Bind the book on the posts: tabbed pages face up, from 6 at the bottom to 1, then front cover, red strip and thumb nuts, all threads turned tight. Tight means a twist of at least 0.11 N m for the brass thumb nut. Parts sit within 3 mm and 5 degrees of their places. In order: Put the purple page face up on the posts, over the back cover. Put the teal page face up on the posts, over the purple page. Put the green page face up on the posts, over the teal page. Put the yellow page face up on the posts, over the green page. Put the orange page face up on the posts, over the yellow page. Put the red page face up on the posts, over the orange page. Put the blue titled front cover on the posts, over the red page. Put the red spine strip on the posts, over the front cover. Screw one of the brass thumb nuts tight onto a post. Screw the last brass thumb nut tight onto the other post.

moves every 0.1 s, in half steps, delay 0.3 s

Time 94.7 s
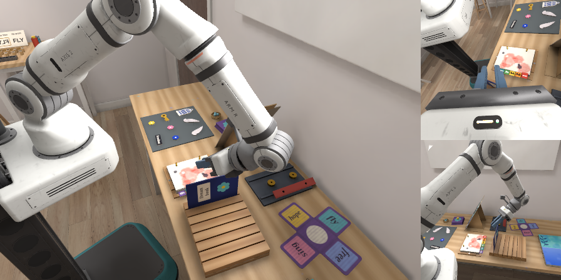C538 R492619376431559543563519575016e469518369

R537494504508448495500
R537494506510448497500
R537496506510448497500
R535494507508448499500
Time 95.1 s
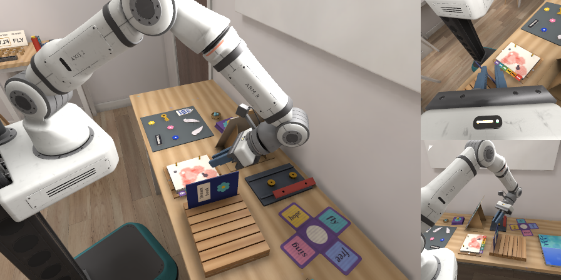C538 R500618376424563517530511595016e473521378

R535494507508448499500
R535496507508452499500
R526496503506464499500
R516498502504478500500
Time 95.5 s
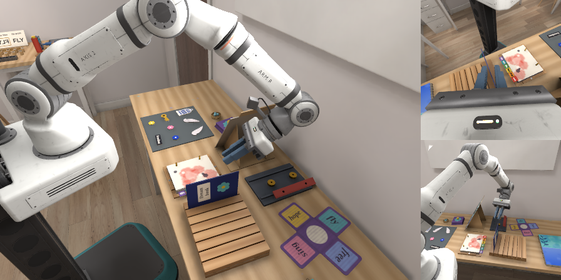C538 R508617378423563490491504600016e477525387

R506500501502490500500
R502500500
hold
hold
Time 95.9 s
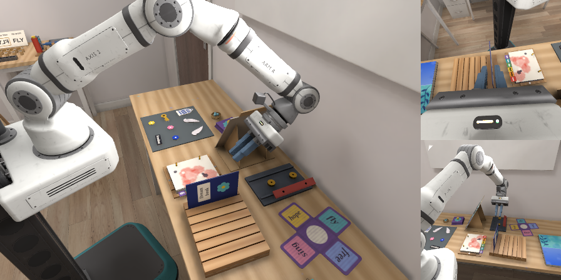C538 R513616379428564475468500595016e478527394

R500506500
R500514500
R500528498
R498540498
R498548498
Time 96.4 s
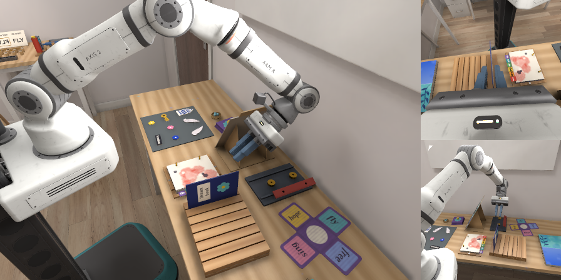C538 R513617379428564475468500595016e478527394

R500552500
R500550500
R500544500
R500532498
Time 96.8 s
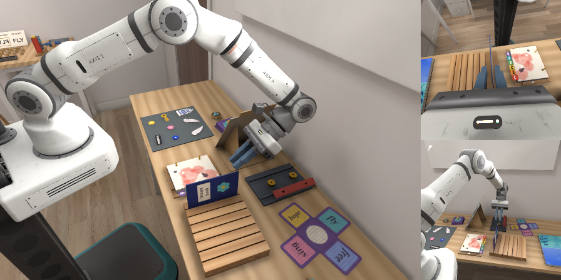C538 R513625378428564475468500595016e481532394

R500520498
hold
hold
R500500500502500500484
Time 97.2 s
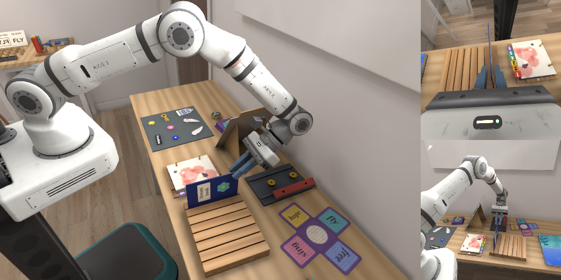C538 R513634378427564475468500595016e483538394

R498500500
hold
hold
hold
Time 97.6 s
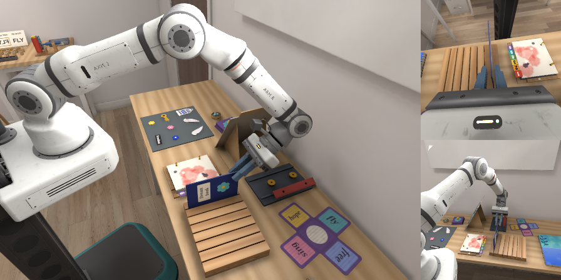C538 R513636378428564476468500595016e483539393

hold
R500486500
R500470500498502500500
R492454499498504500500
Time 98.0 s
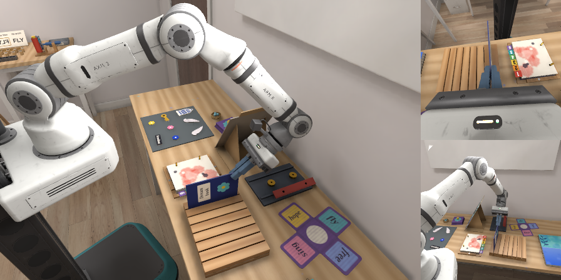C538 R513636378428565476468500595002e483539393

R480446500500510502500
R464456506501530508500
R453476511499546510500
R451486513499552512500
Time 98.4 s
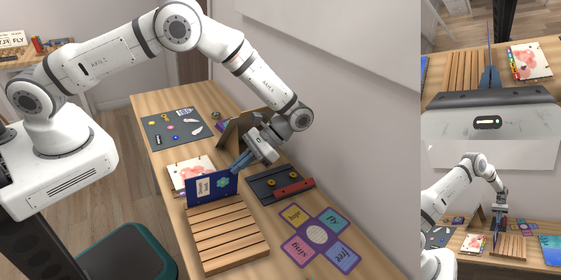C538 R512628378427564477470500595002e482534393

R449486517501554512500
R451486517499554512500
R457486514499554512500
R463488514499554514500
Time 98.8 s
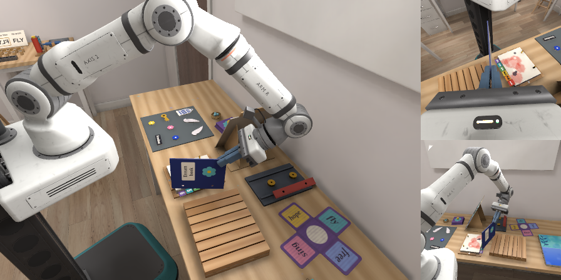C538 R502623380419559503503499600002e479529387

R467490513497552514500
R471494513495552515500
R475496515495552515500
R481496512496552517500
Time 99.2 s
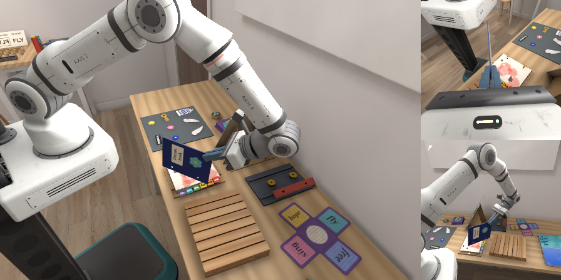C538 R493620384422551536543502590002e475525378

R485498512494552519500
R485502512494550519500
R485504510496548521500
R487506507496548522500
